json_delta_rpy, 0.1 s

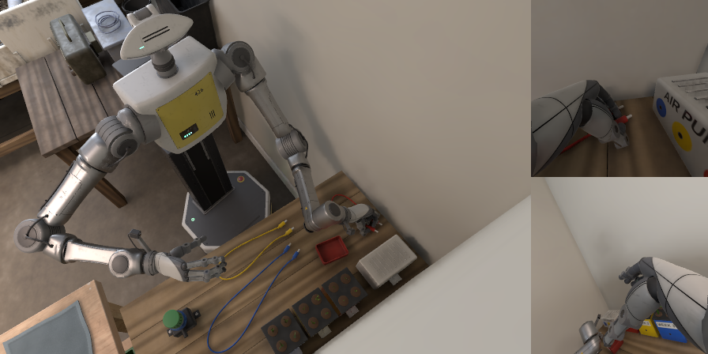R 521 -254 1183, 20 94 -28, 91 -8 40, 104, tips 9 -10 133, 25 112 135, 7 113 135, -11 113 131. L 760 238 855, 52 10 -85, -1 -99 -13, 3, tips 17 -37 121, 19 -64 122, 7 -47 79, -11 -43 70. Base. Camera 866 -275 2023, -41 29 -86, 69 72 -9

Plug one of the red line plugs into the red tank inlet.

{"left": {"position": {"x": 0.8, "y": -3.6, "z": 0.1}, "rotation": {"roll": -1.4, "pitch": 0.1, "yaw": 0.0}, "grip": 0.08, "ring": {"ring_x": 0.0, "ring_y": 0.2, "ring_z": -1.1}}}
